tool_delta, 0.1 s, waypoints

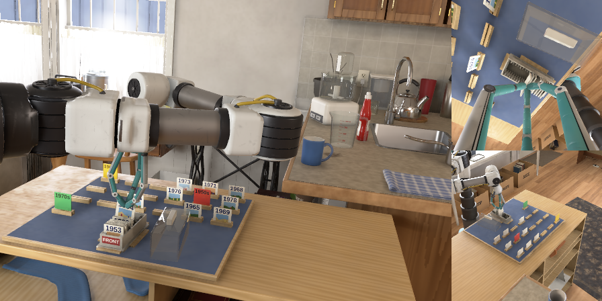R -210 458 1102, -14 99 4, -23 1 -97, 0, tips 0 -7 199, 4 3 199, -4 3 199. Base. Camera 561, 2 27 96, 100 -8 0

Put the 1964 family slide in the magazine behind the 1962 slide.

R504501506500500500510t500514495i484489492m516489492 B500500500
